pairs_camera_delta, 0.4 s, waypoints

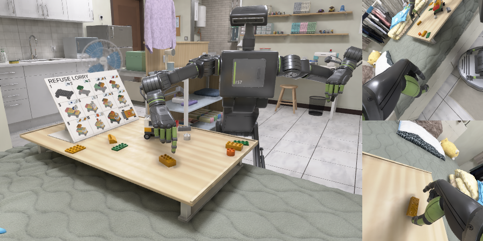R -45 84 909, 1 96 29, 42 26 -87, 54, tips 15 0 124, 15 94 125, 6 44 74, -10 40 66, -21 39 59. L 685 -98 1194, 0 95 30, 83 -17 53, 6, tips 15 -32 125, 16 -62 125, 6 -43 75, -10 -40 66, -22 -39 60. Base. Camera 529, 0 -96 -29

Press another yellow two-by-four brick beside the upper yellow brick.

R: position x=-1 y=+17 z=+6 rotation rx=+0.1 ry=+0.0 rz=-0.1 grip=+1 thumb thumb_x=+0 thumb_y=+0 thumb_z=+0 index index_x=+0 index_y=+0 index_z=+0 middle middle_x=+0 middle_y=+0 middle_z=+0 ring ring_x=+0 ring_y=+0 ring_z=+0 little little_x=+0 little_y=+0 little_z=+0 | L: position x=+0 y=+0 z=+0 rotation rx=-0.1 ry=+0.0 rz=+0.0 grip=+1 thumb thumb_x=+0 thumb_y=+0 thumb_z=+0 index index_x=+0 index_y=-1 index_z=+0 middle middle_x=+0 middle_y=+0 middle_z=+0 ring ring_x=+0 ring_y=+0 ring_z=+0 little little_x=+0 little_y=+0 little_z=+0 | base forward=+0 left=+0 turn_left=+0.0
